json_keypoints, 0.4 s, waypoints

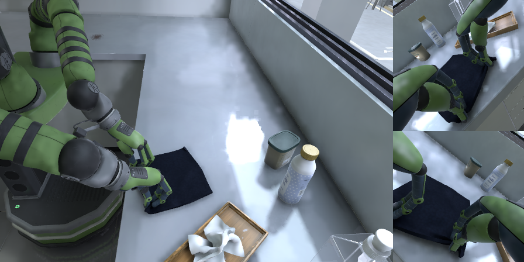R 540 -597 17, 6 2 -100, 96 26 7, 3, tips 15 34 146, 23 52 142, 6 53 142. L 490 -469 17, 4 -1 -100, -96 29 -5, 4, tips 15 -34 147, 22 -52 143, 6 -53 143. Camera 596 -985 587, 11 76 -64, 99 -9 6
{"right": {"points": [531.8, -599.1, 137.2, 528.3, -599.9, 16.6, 550.8, -593.8, 18.2], "thumb": [15.4, 33.9, 146.5], "index": [22.8, 51.7, 142.4], "middle": [6.4, 52.8, 142.3]}, "left": {"points": [485.1, -468.0, 137.0, 479.1, -465.9, 16.6, 501.9, -472.8, 17.7], "thumb": [15.0, -33.7, 146.5], "index": [22.2, -51.9, 142.5], "middle": [6.0, -53.1, 142.7]}}

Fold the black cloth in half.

{"right": {"points": [542.0, -595.0, 172.2, 540.3, -595.4, 51.8, 559.6, -590.3, 53.1], "thumb": [15.2, 36.9, 146.3], "index": [22.3, 48.7, 142.4], "middle": [6.3, 50.0, 141.5]}, "left": {"points": [495.5, -464.0, 172.0, 491.3, -462.4, 51.7, 510.4, -468.2, 52.6], "thumb": [15.0, -36.5, 146.3], "index": [22.2, -47.8, 142.4], "middle": [6.0, -50.0, 142.7]}}
